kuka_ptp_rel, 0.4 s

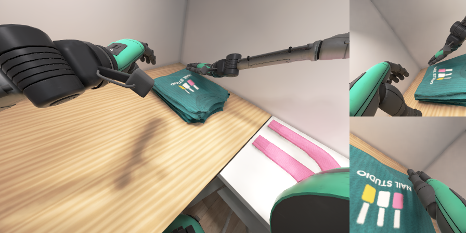R joints -25 130 16 96 53 -11 75, 676 -346 72, 32 3 -95, 94 7 32, 29, tips 56 104 75, 26 143 97, 4 153 102, -17 145 97, -40 123 85. L joints 88 34 -63 128 30 -66 58, 512 -72 215, 47 -37 -80, -67 45 -59, 80, tips 15 1 125, 21 -94 126, 4 -95 126, -13 -94 122, -27 -94 107. Torso joints 143. Base. Head -20 32. Camera 198 -30 379, 63 -29 -72, -33 -94 9

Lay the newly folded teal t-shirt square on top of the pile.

R: PTP_REL {A1 -1.53, A2 0.03, A3 1.38, A4 -0.59, A5 -0.78, A6 -0.41, A7 0.52}
R: GRIP(29.4)
L: PTP_REL {A1 -0.14, A2 0.76, A3 0.40, A4 -0.26, A5 0.98, A6 0.96, A7 -0.78}
